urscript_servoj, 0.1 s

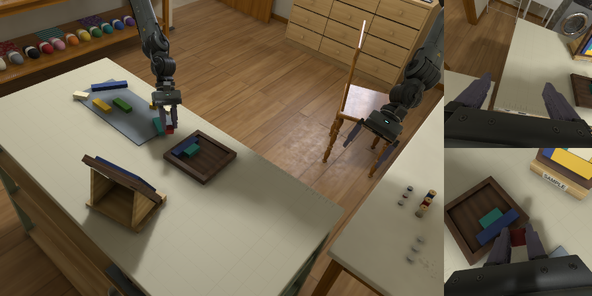R joints -4 52 -58 99 5 -19 -147, 336 -221 103, 54 34 -77, 62 -78 8, 29. L joints -43 67 -1 108 -8 1 -120, 387 402 251, 68 -36 -64, -36 -92 13, 94. Torso joints 786. Base. Camera 1255 179 939, -72 -16 -68, -30 95 10
servoj([-0.0630, 0.9129, -1.0123, 1.7264, 0.0788, -0.3336, -2.5690]) # right
rq_move(178) # right
servoj([-0.7421, 1.1670, -0.0121, 1.8853, -0.1378, 0.0172, -2.1015]) # left
rq_move(0) # left
set_torso([0.786])
set_base([0.000, 0.000, 0.0000])

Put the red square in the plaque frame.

servoj([0.0895, 0.8398, -1.0720, 1.6687, -0.1643, -0.2650, -2.6392]) # right
rq_move(255) # right
servoj([-0.7430, 1.1677, -0.0113, 1.8852, -0.1384, 0.0183, -2.1008]) # left
set_base([0.000, 0.000, 0.0002])
